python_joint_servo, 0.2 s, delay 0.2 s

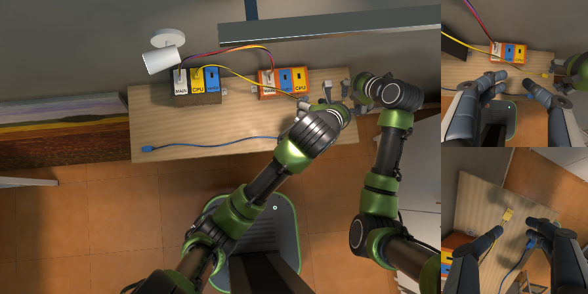R joints 16 -1 102 26 -74 134, 496 -299 930, -4 -2 -100, -88 -47 4, 37, tips 0 -28 146, 12 27 147, -12 26 147. L joints -47 6 115 9 -74 127, 462 -137 1087, 50 0 -86, 0 -100 0, 25, tips 0 22 146, 12 -20 146, -12 -20 147. Torso joints 762. Base. Camera 253 127 1952, 13 -1 -99, -9 -100 0
right.servo_j([0.287, -0.015, 1.778, 0.462, -1.292, 2.344])
right.gripper.move(0.037)
right.move_thumb(0.000, -0.028, 0.146)
right.move_index(0.012, 0.027, 0.147)
right.move_middle(-0.012, 0.026, 0.147)
left.servo_j([-0.821, 0.113, 2.002, 0.161, -1.284, 2.220])
left.gripper.move(0.025)
left.move_thumb(0.000, 0.022, 0.146)
left.move_index(0.012, -0.020, 0.146)
left.move_middle(-0.012, -0.020, 0.147)
torso.move(0.762)
base.move(0.000, 0.000, 0.000)

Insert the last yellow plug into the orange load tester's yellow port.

right.servo_j([0.221, -0.018, 1.691, 0.200, -1.066, 2.805])
right.move_thumb(0.000, -0.027, 0.145)
right.move_index(0.012, 0.026, 0.147)
right.move_middle(-0.012, 0.026, 0.146)
left.servo_j([-0.943, -0.007, 2.067, 0.068, -1.219, 2.323])
left.move_index(0.012, -0.021, 0.147)
